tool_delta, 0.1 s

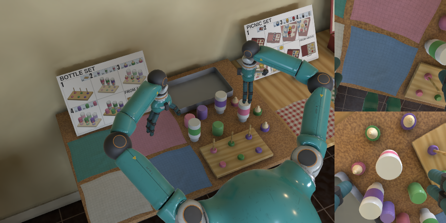R 284 1214 1242, 1 100 0, -7 0 -100, 102, tips 0 -61 145, 12 58 147, -12 58 147. L -78 1178 1046, 5 100 -1, 79 -3 62, 126, tips 0 75 145, 12 -74 147, -12 -74 147. Base. Camera 1405, -4 73 68, 100 6 0

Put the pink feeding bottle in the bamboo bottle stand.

R499499515500500500485t500506500i500489500m500489500 L492486504498497484500 B500500500
